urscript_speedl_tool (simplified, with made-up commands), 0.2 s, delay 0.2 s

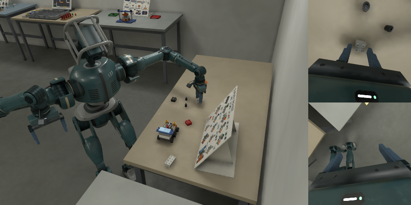R -496 691 782, 0 100 0, -81 0 -58, 110. L 239 959 1377, 0 100 0, -23 0 97, 47. Base. Camera 996, -4 58 82, 100 7 0

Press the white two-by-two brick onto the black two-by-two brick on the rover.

right: speedl(in_tool([0.000, 0.000, 0.000, 0.00, 0.00, 0.00]), a=5)
right: rq_move(0)
left: speedl(in_tool([0.003, -0.002, 0.015, 0.00, 0.00, 0.00]), a=5)
left: rq_move(147)
set_base([0.000, 0.000, 0.00])
